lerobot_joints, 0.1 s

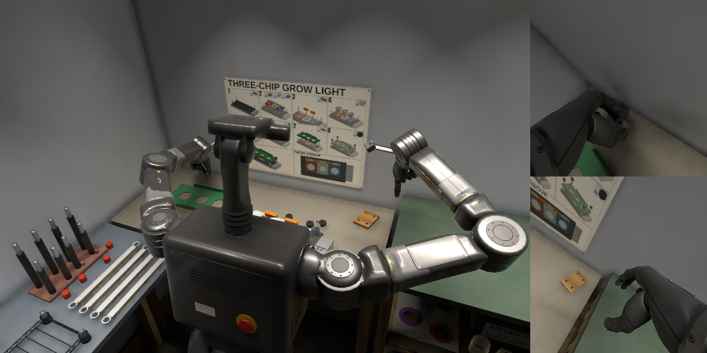R joints 110 62 -80 107 -106 81 -134, 539 -294 233, 0 0 -100, 100 -3 0, 66, tips 15 6 124, 24 87 126, 6 87 126, -10 40 66, -21 39 60. L joints 100 45 -112 46 73 -50 78, 697 527 41, 18 -11 -98, -51 -86 0, 18, tips 15 -30 125, 24 -62 126, 6 -64 125, -10 -40 66, -21 -39 59. Torso joints 190. Base. Camera -460 -323 896, 76 37 -54, 39 -92 -7
{"right_j1.pos": 110.0, "right_j2.pos": 62.1, "right_j3.pos": -80.5, "right_j4.pos": 106.9, "right_j5.pos": -106.1, "right_j6.pos": 81.3, "right_j7.pos": -133.6, "right_grip.pos": 68, "right_thumb_x.pos": 14.9, "right_thumb_y.pos": 6.4, "right_thumb_z.pos": 124.4, "right_index_x.pos": 24.0, "right_index_y.pos": 86.8, "right_index_z.pos": 125.5, "right_middle_x.pos": 6.3, "right_middle_y.pos": 87.2, "right_middle_z.pos": 125.6, "right_ring_x.pos": -10.2, "right_ring_y.pos": 40.1, "right_ring_z.pos": 65.8, "right_little_x.pos": -21.3, "right_little_y.pos": 39.4, "right_little_z.pos": 59.6, "left_j1.pos": 100.1, "left_j2.pos": 44.6, "left_j3.pos": -112.1, "left_j4.pos": 45.6, "left_j5.pos": 72.5, "left_j6.pos": -50.2, "left_j7.pos": 77.7, "left_grip.pos": 19, "left_thumb_x.pos": 15.3, "left_thumb_y.pos": -29.7, "left_thumb_z.pos": 124.6, "left_index_x.pos": 23.9, "left_index_y.pos": -61.7, "left_index_z.pos": 126.0, "left_middle_x.pos": 6.0, "left_middle_y.pos": -64.3, "left_middle_z.pos": 125.3, "left_ring_x.pos": -9.6, "left_ring_y.pos": -40.0, "left_ring_z.pos": 65.8, "left_little_x.pos": -21.2, "left_little_y.pos": -39.3, "left_little_z.pos": 59.2, "t1.pos": 189.6, "forward.pos": 0.0, "left.pos": 0.0, "turn_left.pos": 0.0}

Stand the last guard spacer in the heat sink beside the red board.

{"right_j1.pos": 110.0, "right_j2.pos": 62.1, "right_j3.pos": -80.5, "right_j4.pos": 107.0, "right_j5.pos": -106.1, "right_j6.pos": 81.3, "right_j7.pos": -133.6, "right_grip.pos": 69, "right_thumb_x.pos": 14.7, "right_thumb_y.pos": 6.5, "right_thumb_z.pos": 124.4, "right_index_x.pos": 24.0, "right_index_y.pos": 87.0, "right_index_z.pos": 125.5, "right_middle_x.pos": 6.3, "right_middle_y.pos": 87.4, "right_middle_z.pos": 125.6, "right_ring_x.pos": -10.3, "right_ring_y.pos": 40.3, "right_ring_z.pos": 65.4, "right_little_x.pos": -20.9, "right_little_y.pos": 39.5, "right_little_z.pos": 59.6, "left_j1.pos": 100.1, "left_j2.pos": 44.6, "left_j3.pos": -112.1, "left_j4.pos": 45.6, "left_j5.pos": 72.5, "left_j6.pos": -50.2, "left_j7.pos": 77.7, "left_grip.pos": 10, "left_thumb_x.pos": 15.3, "left_thumb_y.pos": -34.3, "left_thumb_z.pos": 124.6, "left_index_x.pos": 23.8, "left_index_y.pos": -54.7, "left_index_z.pos": 125.0, "left_middle_x.pos": 6.0, "left_middle_y.pos": -59.2, "left_middle_z.pos": 125.3, "left_ring_x.pos": -9.6, "left_ring_y.pos": -40.0, "left_ring_z.pos": 65.9, "left_little_x.pos": -21.0, "left_little_y.pos": -39.2, "left_little_z.pos": 59.5, "t1.pos": 189.6, "forward.pos": 0.1, "left.pos": 0.0, "turn_left.pos": 0.0}
